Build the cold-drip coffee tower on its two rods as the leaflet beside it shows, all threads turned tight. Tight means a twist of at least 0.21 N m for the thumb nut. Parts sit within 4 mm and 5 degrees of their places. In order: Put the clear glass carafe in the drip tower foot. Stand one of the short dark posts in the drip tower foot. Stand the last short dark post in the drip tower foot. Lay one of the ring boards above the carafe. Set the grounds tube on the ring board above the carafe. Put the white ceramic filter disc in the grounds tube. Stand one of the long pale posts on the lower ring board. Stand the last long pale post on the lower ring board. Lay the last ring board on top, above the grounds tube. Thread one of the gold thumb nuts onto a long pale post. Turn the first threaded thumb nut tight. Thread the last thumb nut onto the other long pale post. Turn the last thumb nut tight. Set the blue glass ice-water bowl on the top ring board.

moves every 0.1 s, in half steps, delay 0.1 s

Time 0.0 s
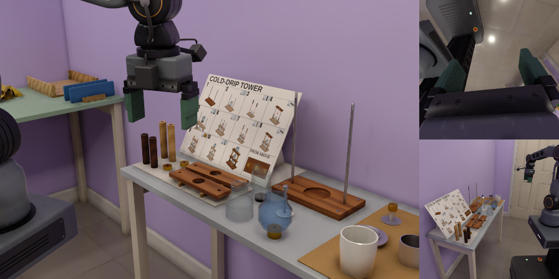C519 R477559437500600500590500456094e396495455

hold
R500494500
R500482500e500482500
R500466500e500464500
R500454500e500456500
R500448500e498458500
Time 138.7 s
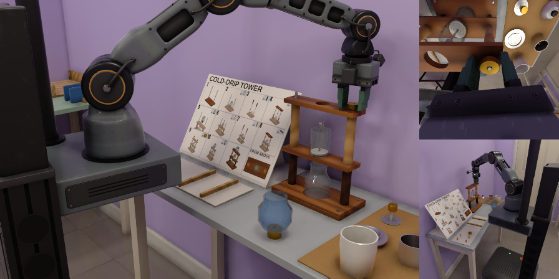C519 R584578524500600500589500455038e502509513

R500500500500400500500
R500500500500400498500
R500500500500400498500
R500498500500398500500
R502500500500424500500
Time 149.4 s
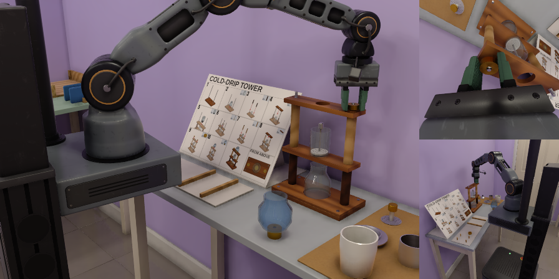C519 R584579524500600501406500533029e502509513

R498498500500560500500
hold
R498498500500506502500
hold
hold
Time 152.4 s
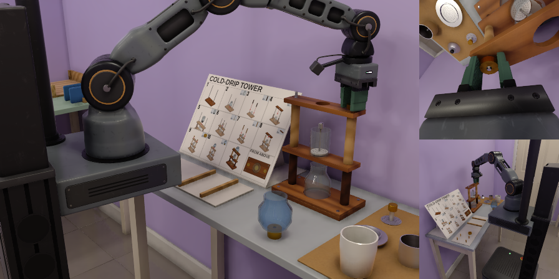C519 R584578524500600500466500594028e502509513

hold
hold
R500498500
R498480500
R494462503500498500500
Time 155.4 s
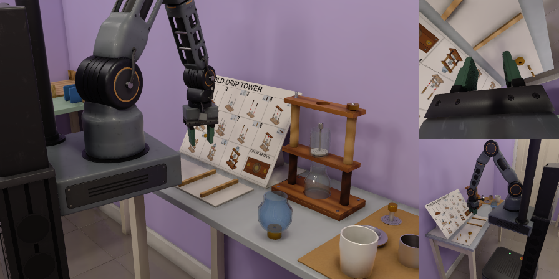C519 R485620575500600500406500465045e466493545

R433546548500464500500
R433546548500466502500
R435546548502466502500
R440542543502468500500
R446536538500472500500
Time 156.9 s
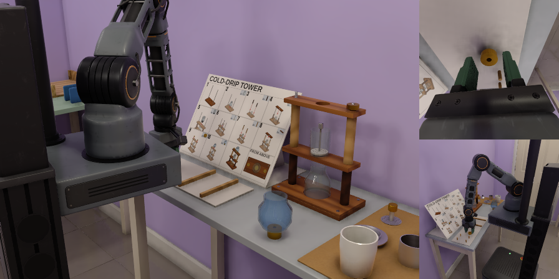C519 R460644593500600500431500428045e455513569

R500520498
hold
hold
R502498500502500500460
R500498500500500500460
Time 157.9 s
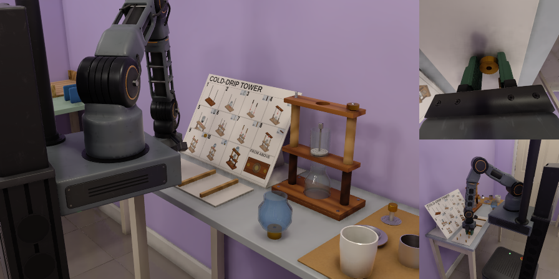C519 R460646593500600500431500428029e455515571

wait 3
R502478500
R504454497500498500500
R517436493500490500500
R534428488500480500500
R550436481500470500500
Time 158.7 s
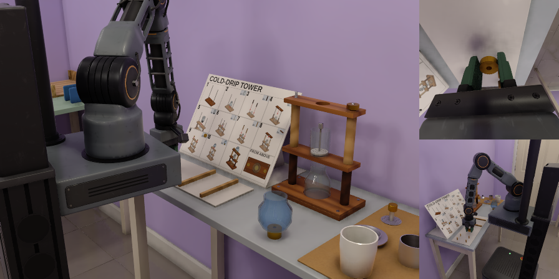C519 R463635592500600501435501424029e456504562

R557442478498466500500
R559446478498464500500
R559448478500464500500
R559448478500464498500
R559448478500464498500
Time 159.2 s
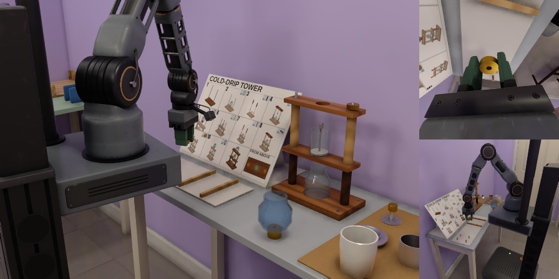C519 R478619586499600501463500407029e462494548

R557448478500464500500
R557448480500466500500
R559448479500464500500
R559450478500464498500
R559450478500464498500
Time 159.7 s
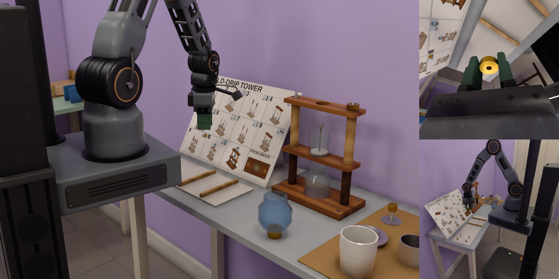C519 R495605579499600501497501400029e464488536

R559452478498464500500
R559456478498464500500
R559458479500464500500
R559458479500464500500
R559460478500464498500
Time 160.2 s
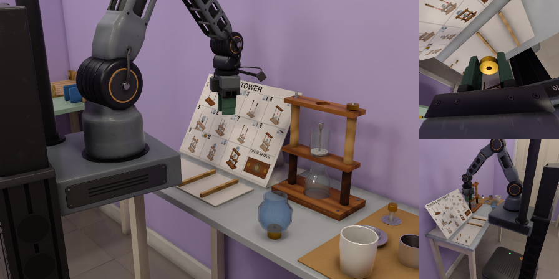C519 R511592573499600500531500405029e466486529

R559460478500464498500
R557462478500464500500
R559464478500464500500
R559468478500466500500
R559466478500464500500
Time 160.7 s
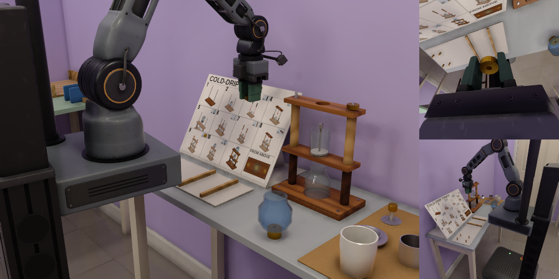C519 R527582567500600500562501421029e470486526

R557466478500464500500
R557466478500464498500
R559466479500464498500
R559466479498464500500
R557470478498466500500
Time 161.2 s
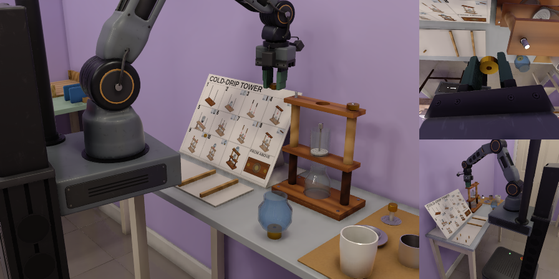C519 R544572561500600500585500447029e477489524

R551484479500470500500
R542498485502474500500
R525516492500484498500
R508526497
R500518500
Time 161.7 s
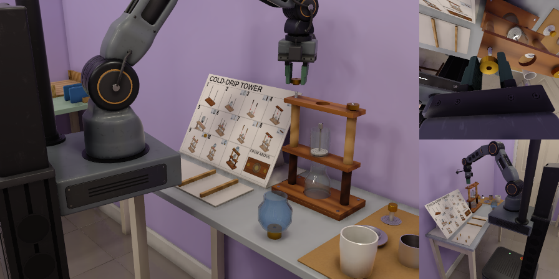C519 R555571557500600500595500468029e483493524

hold
hold
hold
R500504500
R500510500
R500512500
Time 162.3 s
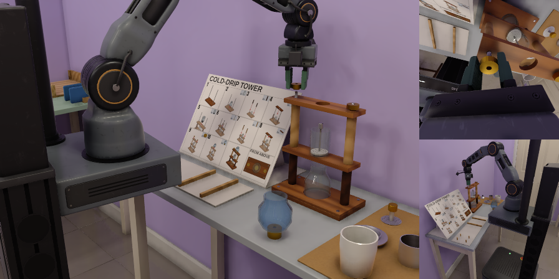C519 R555573557500600499595500468029e483493525

R500510500
hold
hold
hold
R500508500
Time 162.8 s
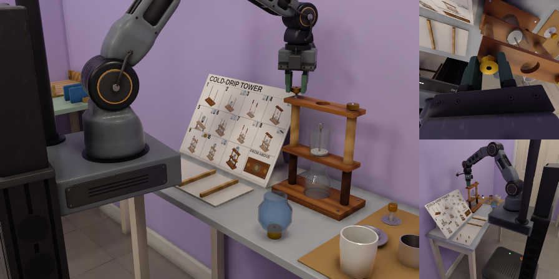C519 R555575557500600499595500468029e483493525

R500514500500506500500
R500512500500540502500
R500504500500578500500
R500500500500594500500
R500500500500598500500
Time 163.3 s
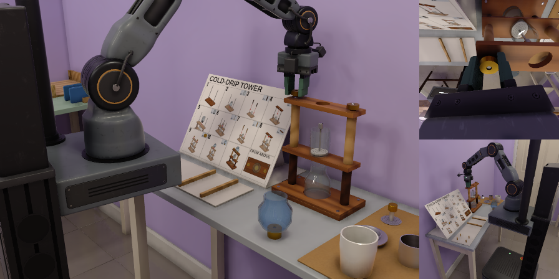C519 R555577557500600500568500427029e484494525

R500500500500598500500
R500500500500598500500
R498500500500596500500
R498500500500598500500
R500500500500598500500
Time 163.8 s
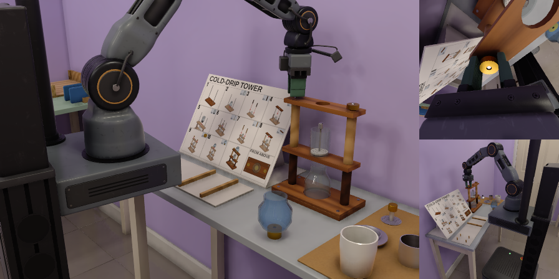C519 R555577557500600500481500402029e484494525

R500500500500596500500
R500500500500596500500
R500498500500596500500
R500500500500598500500
R500500500500598500500
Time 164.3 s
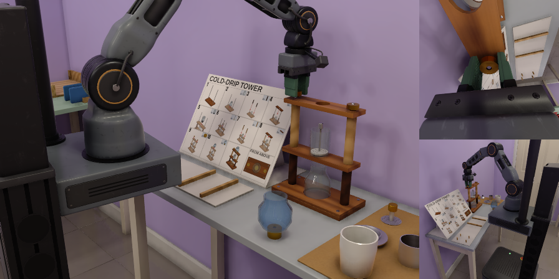C519 R555578557500600500410500456029e484494525

R500500500500598500500
R500500500500598500500
R500500500500598500500
R500500500500596500500
R500500500500598500500
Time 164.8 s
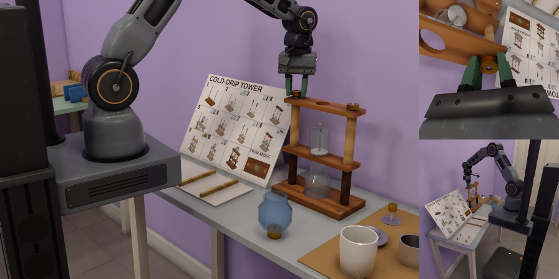C519 R555578557501600500412500547029e484494525

R500498500500590500500
R500498500500556500500
R500498500500520500500
hold
hold
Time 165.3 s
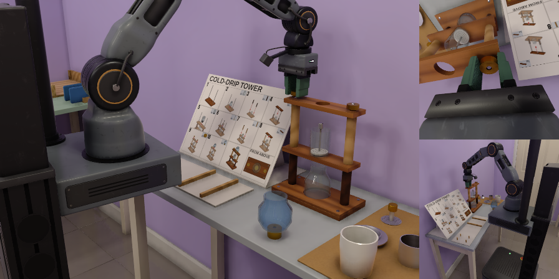C519 R555578557501600500440500580029e484494525

R500500500500500500510
R500500500500500500509
hold
hold
R500500500500492500500
R500500500500456500500
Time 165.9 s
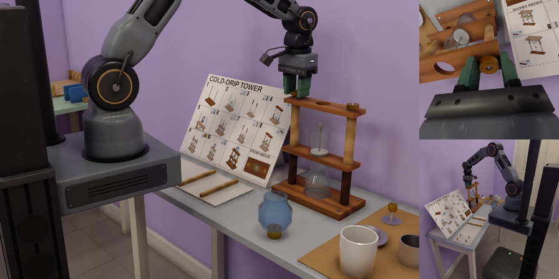C519 R555578557501600500438500579038e484494525

R498500500500418500500
R498500500500400500500
R500500500500396500500
R500500500500398500500
R500500500500398500500
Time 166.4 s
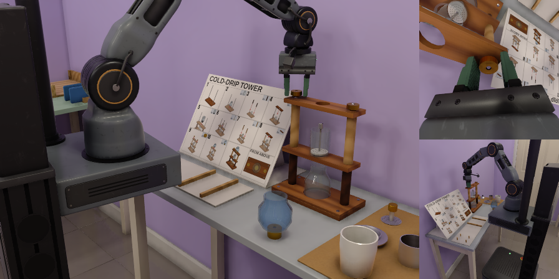C519 R555578557500600500400500500038e484494525

R500498500500398500500
R500500500500396500500
R500500500500396500500
R500500498500398500500
R500500498500398500500
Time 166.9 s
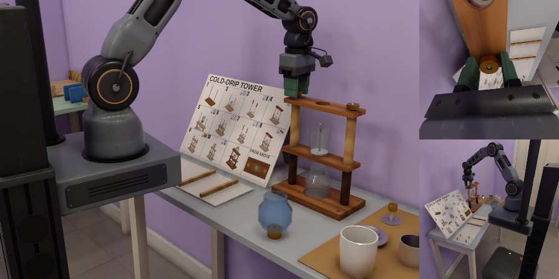C519 R555578557500600500445500416038e484494525

R500500500500398500500
R500500500500398500500
R500500500500398500500
R500500498500396500500
R500500500500396500500
